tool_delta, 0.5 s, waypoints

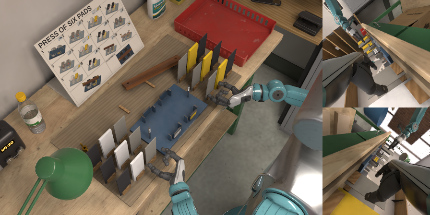R 209 1126 831, -78 14 61, -61 0 -79, 39, tips 15 10 125, 15 84 126, 6 44 75. L -15 1127 543, -78 14 61, -62 0 -79, 39, tips 15 -10 124, 15 -84 126, 6 -43 74. Base. Camera 2107, 0 83 55, 100 0 0

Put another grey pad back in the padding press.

R499498527499502500500t500500500i500500500m501500500 L500500500500500500499t500500500i500500500m500500500 B500500500
